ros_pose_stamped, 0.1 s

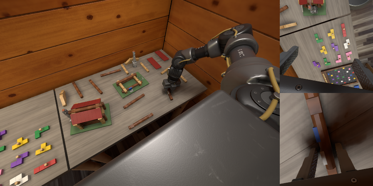R 418 -483 815, 0 0 -100, -37 -93 0, 37. L 509 299 1264, 0 0 -100, -85 53 0, 110. Base. Camera 112 -38 1500, 49 -31 -82, -53 -85 0
right_pose: {position: {x: 0.4179, y: -0.4834, z: 0.8147}, orientation: {x: -0.982, y: 0.188, z: -0.002, w: 0.000}}
right_gripper: {position: 0.0368}
left_pose: {position: {x: 0.5089, y: 0.2989, z: 1.2638}, orientation: {x: 0.484, y: -0.875, z: 0.001, w: 0.000}}
left_gripper: {position: 0.1100}
base: {forward: 0.0000, left: 0.0000, turn_left: 0.000}

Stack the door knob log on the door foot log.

right_pose: {position: {x: 0.4180, y: -0.4835, z: 0.8145}, orientation: {x: -0.982, y: 0.188, z: -0.002, w: 0.000}}
right_gripper: {position: 0.0138}
left_pose: {position: {x: 0.5088, y: 0.2989, z: 1.2638}, orientation: {x: 0.484, y: -0.875, z: 0.001, w: 0.001}}
base: {forward: 0.0001, left: 0.0000, turn_left: 0.000}
